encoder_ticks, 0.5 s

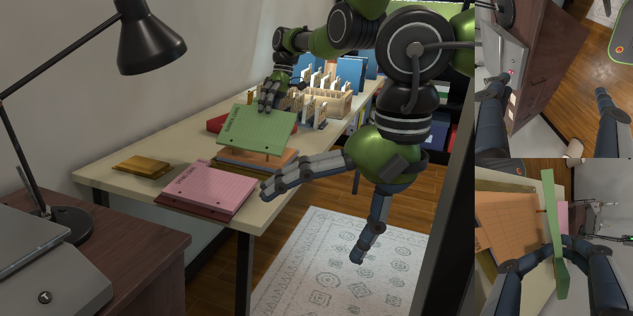R joints 67 9 74 11 -95 -136, 302 -463 952, 30 77 -56, 20 52 83, 5, tips 0 -7 140, 12 15 146, -12 15 145. L joints -14 -49 136 1 -91 14, 233 219 1014, 59 -1 -81, -81 0 -59, 126, tips 0 75 145, 12 -74 147, -12 -74 147. Torso joints 826. Base. Camera 306 674 1286, 6 -92 -39, -100 -8 3
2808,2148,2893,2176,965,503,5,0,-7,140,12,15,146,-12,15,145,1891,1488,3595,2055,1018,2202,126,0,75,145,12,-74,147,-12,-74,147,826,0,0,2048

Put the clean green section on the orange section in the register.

2826,2195,2756,2169,1052,469,0,0,7,133,12,-1,139,-12,-3,137,1891,1488,3595,2054,1018,2202,126,0,75,145,12,-74,147,-12,-74,147,826,0,0,2048
